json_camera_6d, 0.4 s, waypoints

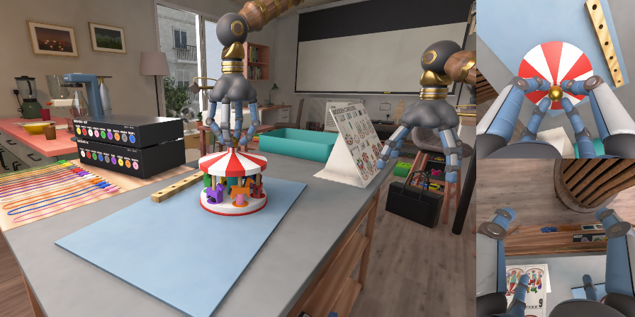R 518 14 715, 1 96 28, -100 2 -3, 195, tips 0 -110 179, 109 0 179, 0 109 179, -109 0 179. L -14 -56 719, 0 96 28, -96 -7 26, 37, tips 0 29 178, 29 0 178, 0 -28 179, -29 0 179. Base. Camera 346, 0 -96 -28
{"right": {"position": [0.518, 0.014, 0.715], "rotation": [0.029, 0.278, -0.960, -1.000, 0.015, -0.026], "gripper": 0.195, "thumb": [0.000, -0.110, 0.179], "index": [0.109, 0.000, 0.179], "middle": [0.000, 0.109, 0.179], "ring": [-0.109, 0.000, 0.179]}, "left": {"position": [-0.014, -0.056, 0.719], "rotation": [-0.271, 0.272, -0.923, -0.963, -0.072, 0.261], "gripper": 0.037, "thumb": [0.000, 0.029, 0.178], "index": [0.029, 0.000, 0.178], "middle": [0.000, -0.028, 0.179], "ring": [-0.029, 0.000, 0.179]}, "base": [0.000, 0.000, 0.000]}

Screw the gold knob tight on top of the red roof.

{"right": {"position": [0.518, 0.014, 0.715], "rotation": [0.029, 0.279, -0.960, -1.000, 0.015, -0.026], "gripper": 0.195, "thumb": [0.000, -0.110, 0.179], "index": [0.109, 0.000, 0.179], "middle": [0.000, 0.109, 0.179], "ring": [-0.109, 0.000, 0.179]}, "left": {"position": [-0.014, -0.056, 0.719], "rotation": [-0.272, 0.272, -0.923, -0.962, -0.072, 0.262], "gripper": 0.025, "thumb": [0.000, 0.022, 0.178], "index": [0.023, 0.000, 0.178], "middle": [0.000, -0.021, 0.179], "ring": [-0.021, 0.000, 0.179]}, "base": [0.000, 0.000, 0.000]}
